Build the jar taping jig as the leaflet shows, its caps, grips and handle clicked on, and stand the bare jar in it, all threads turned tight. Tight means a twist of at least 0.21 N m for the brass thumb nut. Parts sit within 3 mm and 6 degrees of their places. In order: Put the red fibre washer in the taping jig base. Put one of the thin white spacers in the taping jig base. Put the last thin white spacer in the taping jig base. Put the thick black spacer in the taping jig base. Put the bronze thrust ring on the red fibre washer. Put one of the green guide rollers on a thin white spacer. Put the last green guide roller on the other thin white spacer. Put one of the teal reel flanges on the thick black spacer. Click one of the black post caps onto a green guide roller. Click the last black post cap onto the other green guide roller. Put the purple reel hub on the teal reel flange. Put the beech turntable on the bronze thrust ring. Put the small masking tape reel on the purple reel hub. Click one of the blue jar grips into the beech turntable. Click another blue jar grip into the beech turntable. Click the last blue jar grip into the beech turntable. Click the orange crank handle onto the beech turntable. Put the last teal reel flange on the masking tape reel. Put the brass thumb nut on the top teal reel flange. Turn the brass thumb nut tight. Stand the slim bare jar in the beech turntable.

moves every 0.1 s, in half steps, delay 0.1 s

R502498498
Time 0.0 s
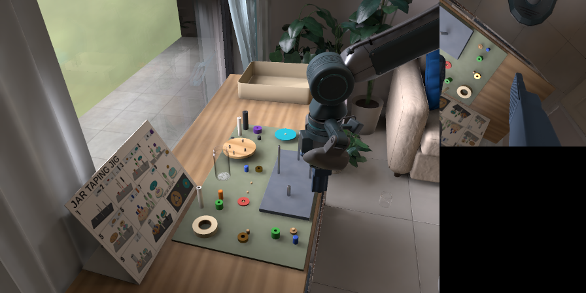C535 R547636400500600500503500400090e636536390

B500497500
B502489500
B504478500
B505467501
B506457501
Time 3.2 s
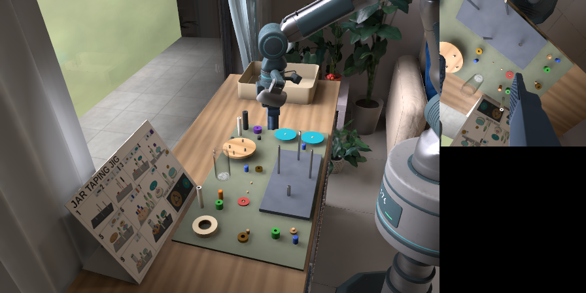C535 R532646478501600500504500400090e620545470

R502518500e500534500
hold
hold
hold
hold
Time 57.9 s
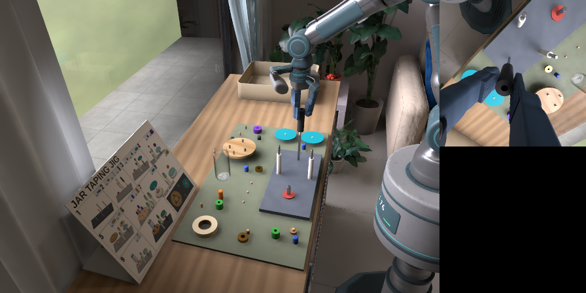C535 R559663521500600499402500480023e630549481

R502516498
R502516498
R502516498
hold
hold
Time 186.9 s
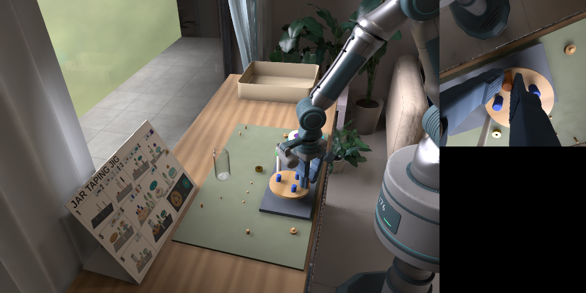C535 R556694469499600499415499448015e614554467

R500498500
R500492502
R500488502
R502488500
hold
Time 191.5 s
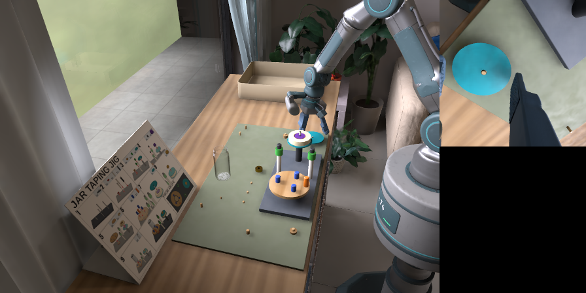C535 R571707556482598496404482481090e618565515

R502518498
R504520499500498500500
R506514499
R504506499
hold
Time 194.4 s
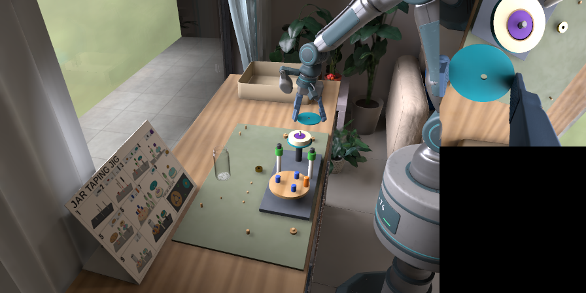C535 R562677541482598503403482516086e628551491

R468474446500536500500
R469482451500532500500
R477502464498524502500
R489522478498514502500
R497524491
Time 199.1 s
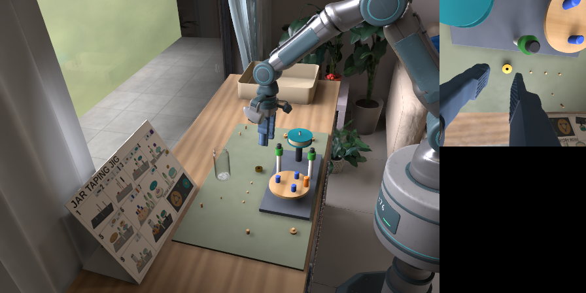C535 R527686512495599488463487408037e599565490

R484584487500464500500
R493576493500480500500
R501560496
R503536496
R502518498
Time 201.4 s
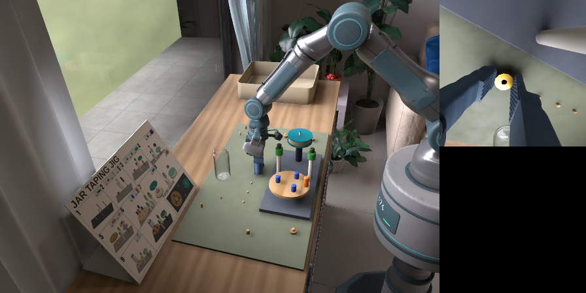C535 R524712510498599486486486402027e587577494

R502452498
R502442498
R502420498
R502400498500496500500
R512394500500484498500
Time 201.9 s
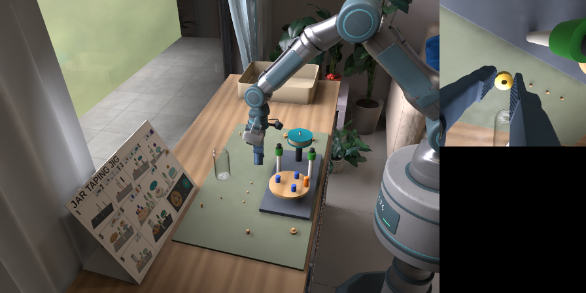C535 R524695510497599487486486402027e595569491

R522404503500468498500
R529428509500450500500
R537454510500438500500
R539474510500434498500
R539482510500432498500
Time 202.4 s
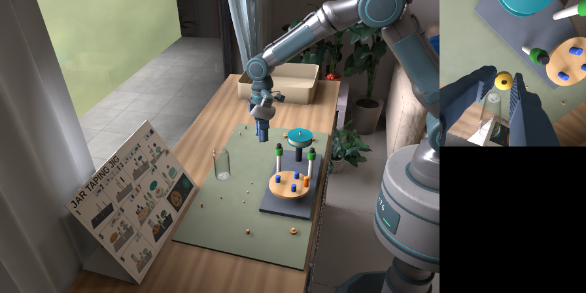C535 R531676512503599487527487405027e604562488

R539486510500432498500
R541490510502434500500
R541492510502434500500
R539492512502436500500
R533494509500446498500
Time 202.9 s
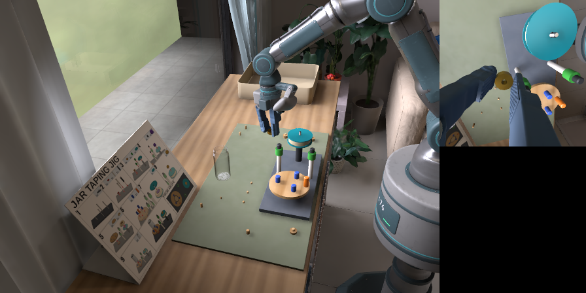C535 R541674516509599492578487439027e609559487

R527494508500456498500
R525494506500458500500
R525494506500456500500
R531494509502448500500
R537492512502438500500
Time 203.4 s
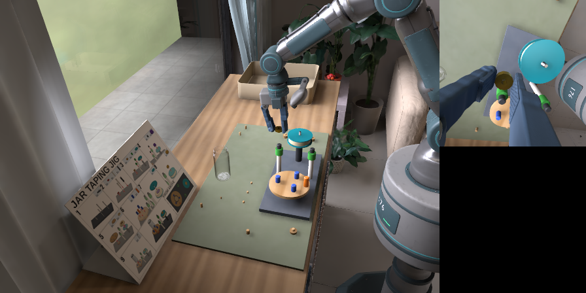C535 R548673518513599496597487478027e613556486

R539490512502434500500
R539492512502434498500
R537494510500432498500
R537492510500432498500
R537492512500434500500
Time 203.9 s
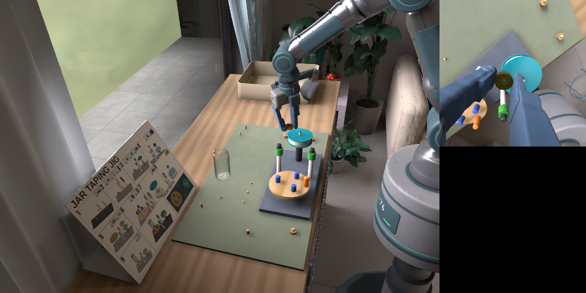C535 R557672522512599505591487539027e621552484

R537494512500436500500
R529504509502448500500
R519512505502464500500
R512514502500482500500
R506510499500494500500
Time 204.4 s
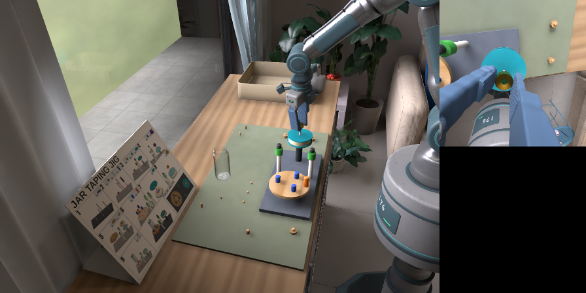C535 R564673524509599510565487575027e626550483

R502504498
R502500498
hold
hold
R501500496
R501502496
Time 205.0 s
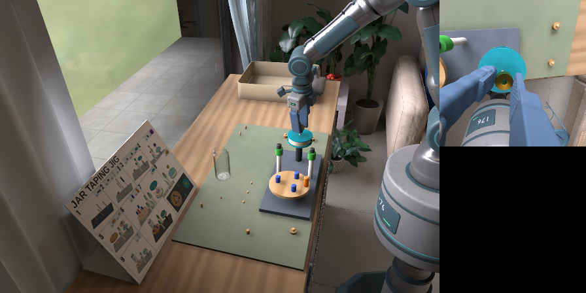C535 R565675525509599510563487577027e625551483

R502506498
R502508498498500500500
R502514498
R502516498
R502510498
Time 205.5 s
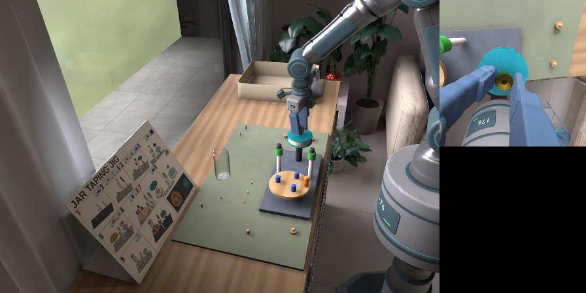C535 R565678525509599509563487577027e623552484

hold
hold
R505500497500524500500
R507500493500552500500
R510500489500582500500
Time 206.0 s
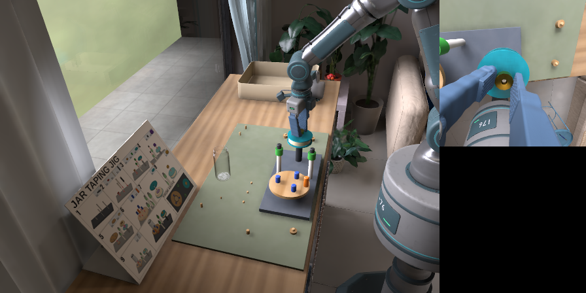C535 R565679524510599508572487569027e622552485

R510500487500604500500
R508500485500614500500
R504500485500616500500
R502500484500618500500
R500500486500618500500
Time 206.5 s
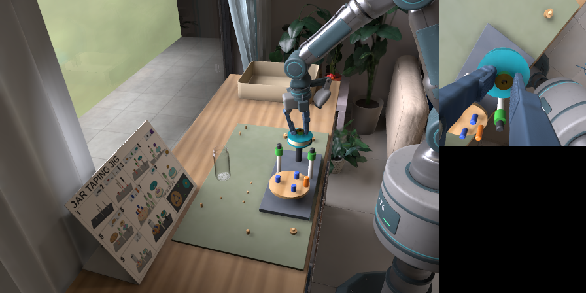C535 R566679521513599498599487490027e621553486

R496500487500618500500
R496500489500618500500
R493500491498616500500
R491498493498616500500
R490498496500618500500
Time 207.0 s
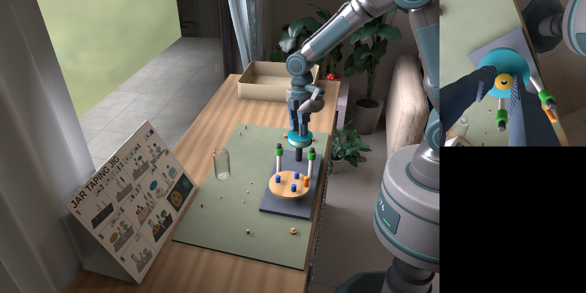C535 R563679518503599487527487405027e623552488

R490498498500618500500
R492498501500618500500
R493498505498618500500
R495498507498618500500
R497498508500616500500
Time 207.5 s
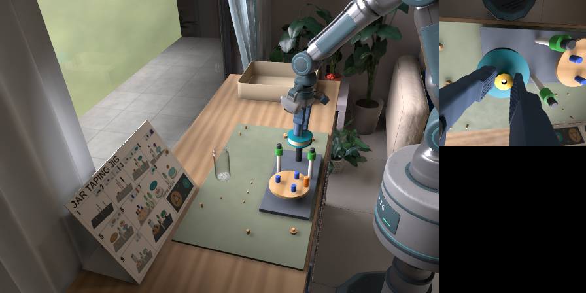C535 R559679519490599491428487432027e626551486

R500498510500616500500
R502498510500618500500
R506498511500616500500
R509498509500612502500
R511498508500612500500
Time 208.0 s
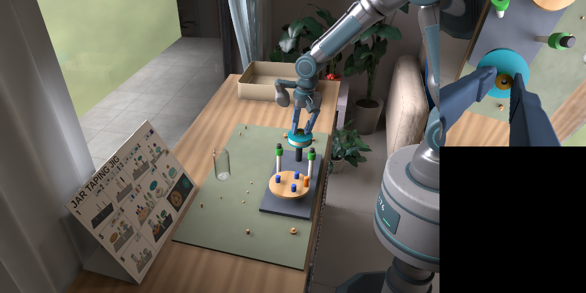C535 R559679523488599505406487531027e627550484

R513498508500612500500
R515498506500612500500
R516498502500614500500
R516498501500598500500
R512498498500572500500
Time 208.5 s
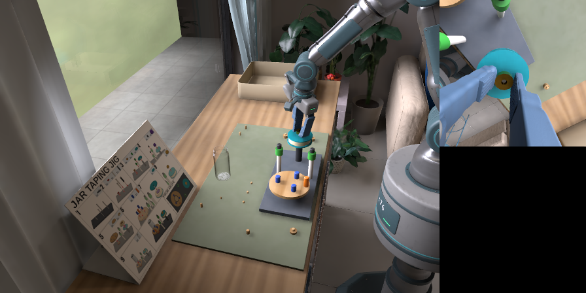C535 R561679525498599513478487597027e625551483

R509498497500542500500
hold
R505498497500504500500
hold
R502498498500500500512
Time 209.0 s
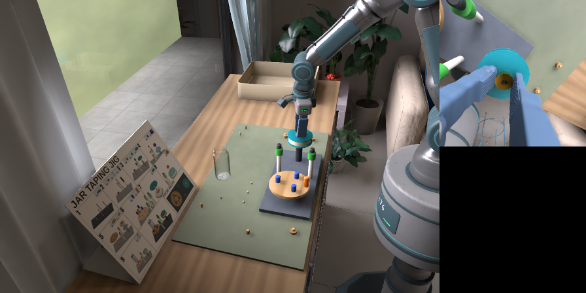C535 R562679525501599513504487599027e624551483

hold
hold
R503498496
R503498496500498500500
R500498500500480500500
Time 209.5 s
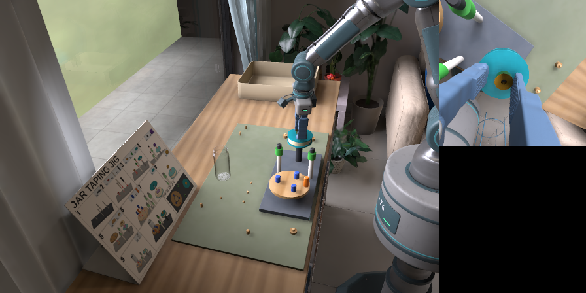C535 R562679526501599513504487599039e624551483

R495498503500458500500
R490496500500428500500
R486496496500402500500
R488498488500390500500
R490498486500388502500
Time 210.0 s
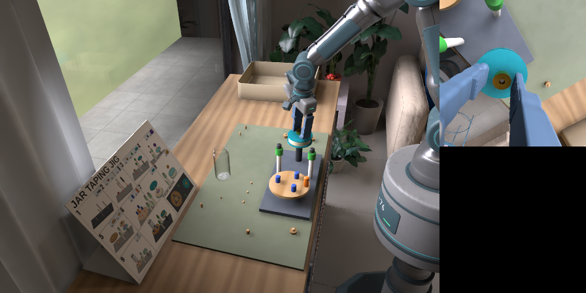C535 R560679526494599511446488583039e626551484

R492498485500388502500
R495496483500386502500
R497496479500386500500
R501496480502386500500
R505498481500388502500
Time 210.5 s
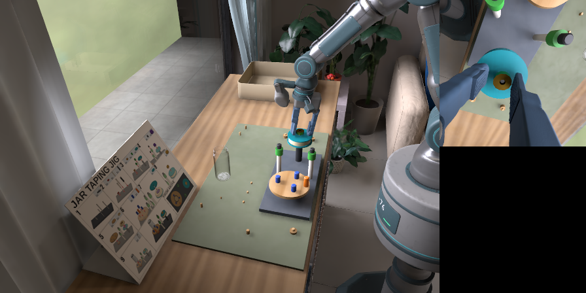C535 R558679522488599501401488505039e626550484

R511498481498388500500
R515498484500386500500
R516498486500386500500
R518498489500388500500
R519498493500388500500
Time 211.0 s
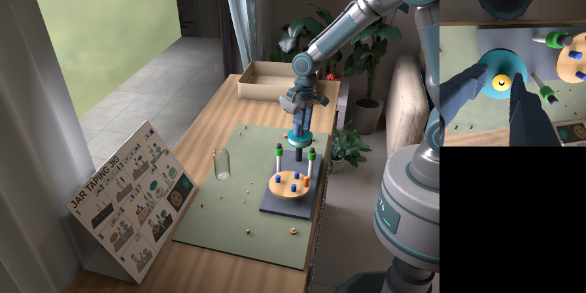C535 R560679517494599489457487411039e625551486

R519498497500388500500
R520498501500386500500
R520498503500386500500
R517498507500388498500
R515496510500388498500
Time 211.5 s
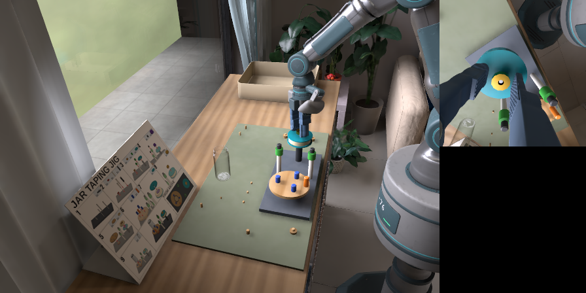C535 R565679518507599489557487419039e622553487

R512496514500388500500
R510498516502388500500
R506498515502388500500
R499498516500388500500
R498498516500390500500
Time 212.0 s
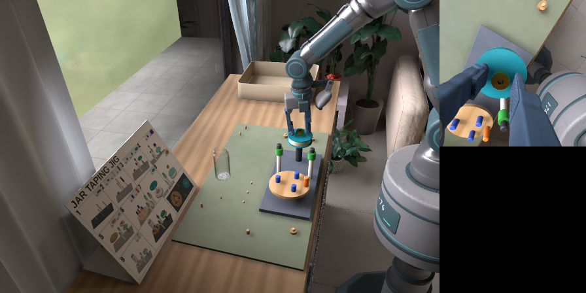C535 R567679522513599499599487499039e622553486

R496498512502406500500
R497496508502430500500
R496496501502460500500
R497498495500486500476
R497498493
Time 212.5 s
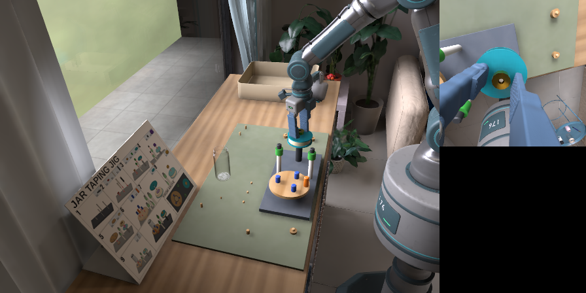C535 R565679525510599508573487567039e622552485

hold
hold
hold
hold
R505496497500524500500
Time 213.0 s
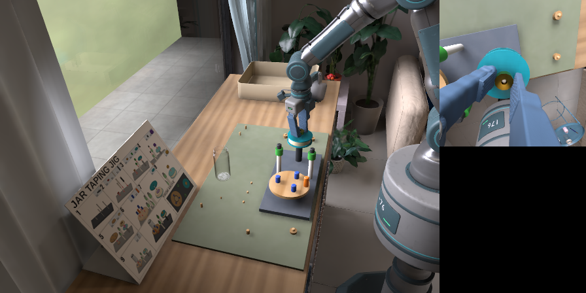C535 R565679524510599508573487567027e622552485

R507496493500552500500
R508496489500580502500
R508496487500600500500
R504496485500610500500
R502498484500612500500
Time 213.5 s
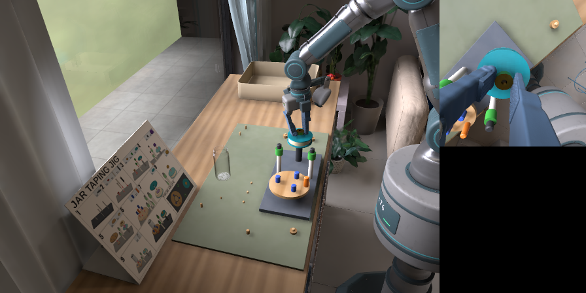C535 R566679522513599499599487498027e621553486

R500498486500612500500
R498498486500612500500
R496498487500614500500
R494498489500614500500
R493498493500612500500
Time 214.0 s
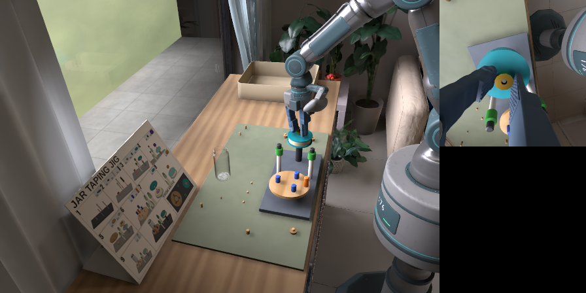C535 R564679518506599489547487413027e622553488

R493498495498612500500
R492498497498614500500
R492498499500614500500
R493498503500612500500
R493498505500612500500
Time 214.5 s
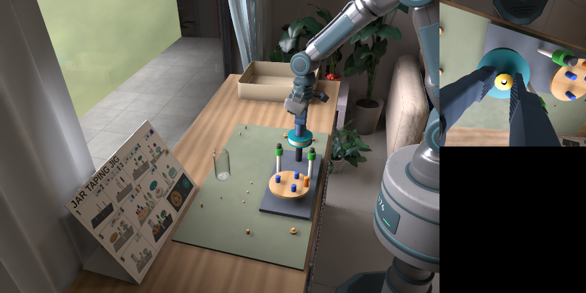C535 R560679519493599490447487416027e625551487

R495498507498614500500
R496498510500614502500
R500498510500612502500
R502498510500612500500
R506498511500610500500
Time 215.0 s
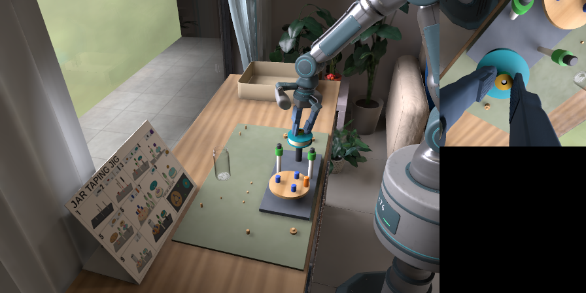C535 R558679522487599501401487505027e627550484

R509498509500608500500
R511498508500608500500
R513498508500608500500
R515498506500608500500
R515498504500608500500
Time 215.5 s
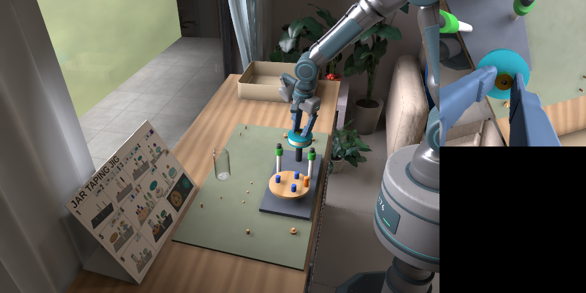C535 R560679525494599511452487587027e626550483

R514498500500594500500
R512498500500570500500
R509498497500540500500
hold
hold
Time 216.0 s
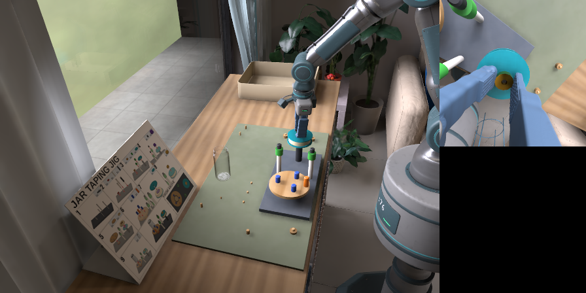C535 R562679525501599513504487599027e624551483

R502498498500500500512
hold
hold
hold
R503498496500498500500
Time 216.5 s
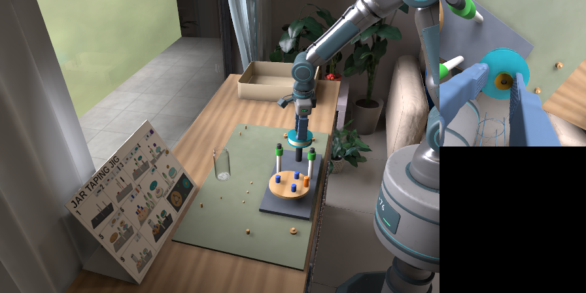C535 R562679526501599513504487599039e624551484

R500498500500482500500
R495498503500458500500
R490496500500428500500
R486496496502402500500
R487496490502390500500
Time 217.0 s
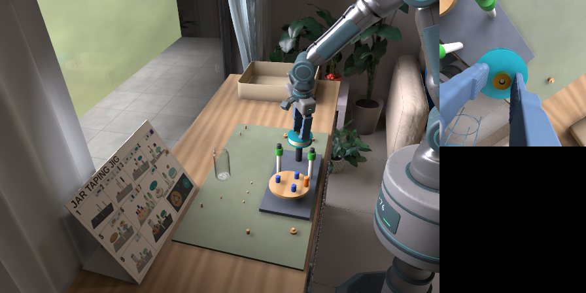C535 R560679526495599512455487589039e625551484

R490498486500386500500
R491498482500386502500
R495498481500388502500
R499496482500388500500
R501496480500386500500
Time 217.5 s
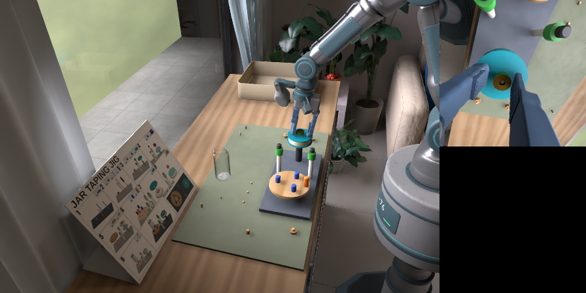C535 R558679522487599502401487505039e626551484

R505498481500386500500
R511498481500388500500
R515498484500388500500
R516498486500386500500
R518498489498386500500
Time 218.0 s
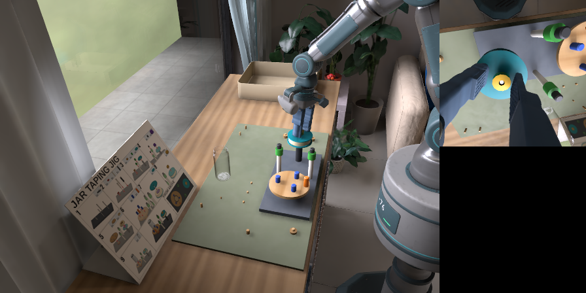C535 R560679518493599490447487416039e625551486

R519498493498388500500
R519498497500388500500
R520498501500388500500
R520496503500388500500
R517498507502386500500
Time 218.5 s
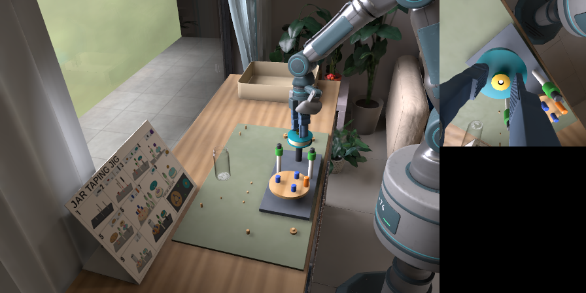C535 R565679518505599488547487413039e623552487

R515498510502386500500
R512498514500388498500
R510496516500388498500
R505498517502388500500
R501498516502388500500
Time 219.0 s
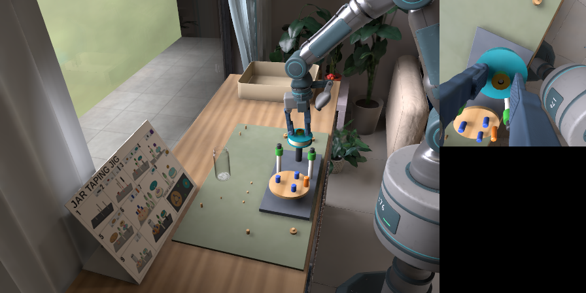C535 R567679522513599499599487499039e621553486

R498496516502390500500
R496496512500408500500
R497498506500430500500
R496498501502460500500
R495498495502486500477
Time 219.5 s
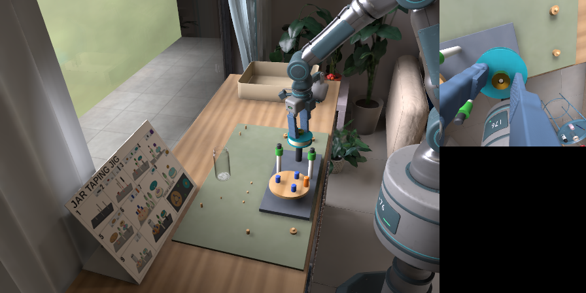C535 R566679525510599508573487567039e622552485

hold
hold
hold
R502496498
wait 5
R504494499
hold
hold
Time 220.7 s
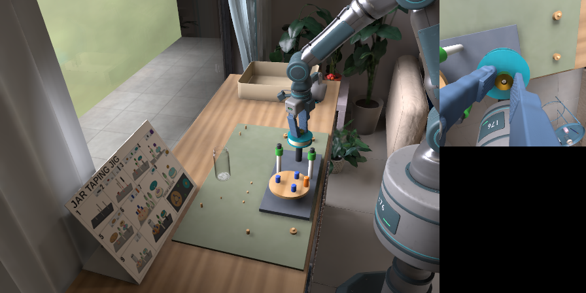C535 R565679524510599509573487567027e622552485

R505494497500522500500
R507494493500550500500
R508496489500580500500
R510498487500602500500
R508498485500612500500
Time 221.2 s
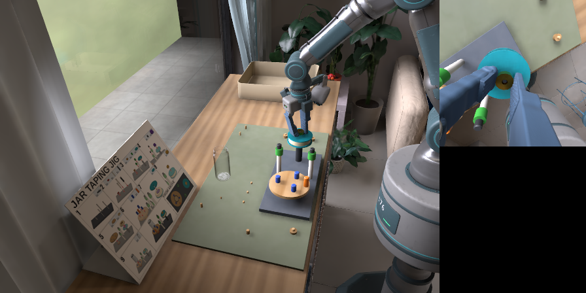C535 R565679522513599502597487519025e621553486

R504498485498614500500
R502498484498614500500
R500498486500614500500
R498498488500614500500
R496498487500614500500
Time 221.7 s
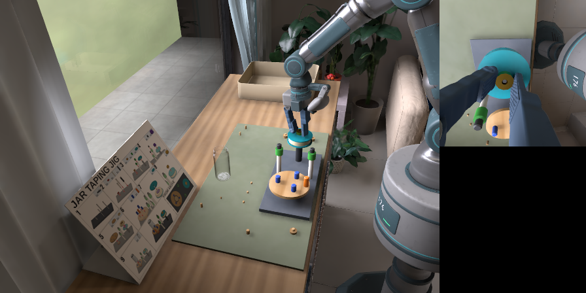C535 R564679519508599490565487425025e622553488

R493498491500614500500
R493498493498616500500
R493498495498616500500
R492498497498614500500
R494498501498614500500
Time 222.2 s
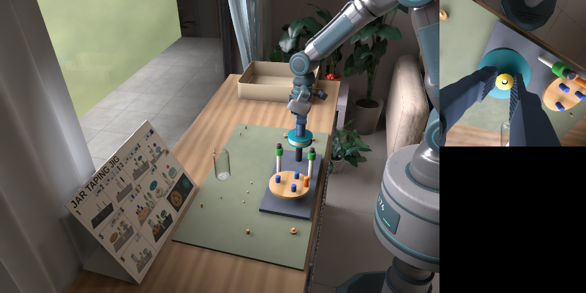C535 R561679519495599488467487407025e625552487

R493498503498614500500
R495498505498614500500
R497498508500614500500
R499498508500614500500
R502498510498614500500
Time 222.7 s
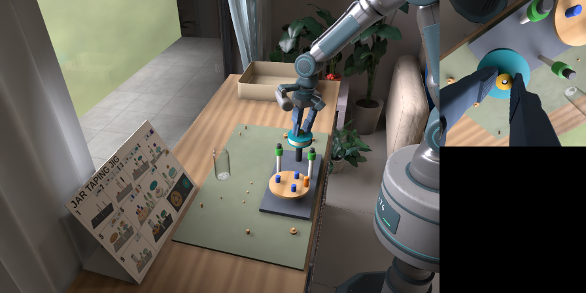C535 R559679521487599499402487483025e627550485

R505498509498612500500
R507498509500610500500
R509498509500610500500
R511498508500610500500
R513498506500610500500
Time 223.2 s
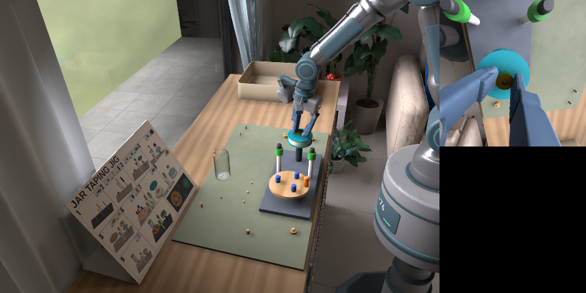C535 R560679524492599510435487575025e626550483

R515498504500610500500
R514498502500594500500
R512498500500570500500
R508498499500540500500
hold
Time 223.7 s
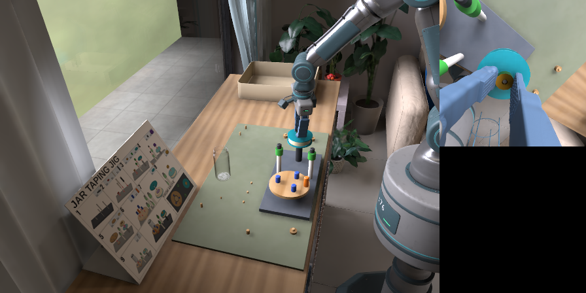C535 R562679525501599513503487599025e624551483

hold
R504498499500500500514
hold
hold
hold
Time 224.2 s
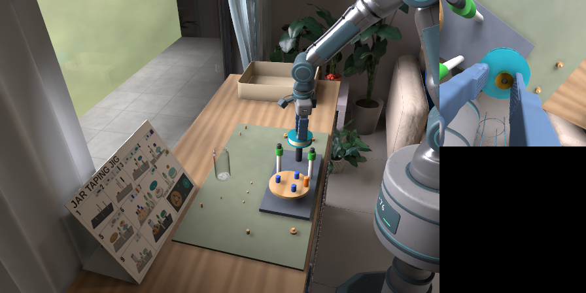C535 R563679525501599513504487599039e624551483

R500496498500498500500
R498496502500480500500
R495498505500458500500
R492498501500428500500
R487498494500402502500
